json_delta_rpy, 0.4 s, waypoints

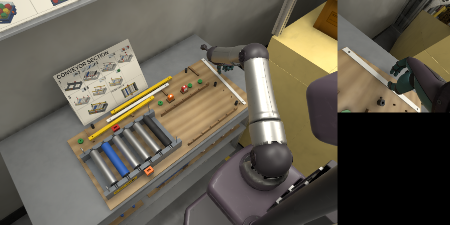R 605 -416 84, 0 -3 -100, 3 -100 3, 23, tips 15 28 124, 24 66 125, 6 66 125, -10 40 66, -22 39 60. Base. Camera 8 420 1130, 44 -33 -83, -61 -79 -1

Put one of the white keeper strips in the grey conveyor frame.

{"arm": {"position": {"x": 0.7, "y": -4.5, "z": -28.8}, "rotation": {"roll": 0.1, "pitch": 0.1, "yaw": -8.3}, "thumb": {"thumb_x": 0.0, "thumb_y": -1.1, "thumb_z": 0.0}, "index": {"index_x": 0.0, "index_y": -0.1, "index_z": 0.0}, "middle": {"middle_x": 0.0, "middle_y": -0.8, "middle_z": 0.0}, "ring": {"ring_x": -0.1, "ring_y": -0.1, "ring_z": 0.5}, "little": {"little_x": 0.3, "little_y": -0.2, "little_z": 0.6}}, "base": {"forward": -0.2, "left": 0.2, "turn_left": 0.0}}
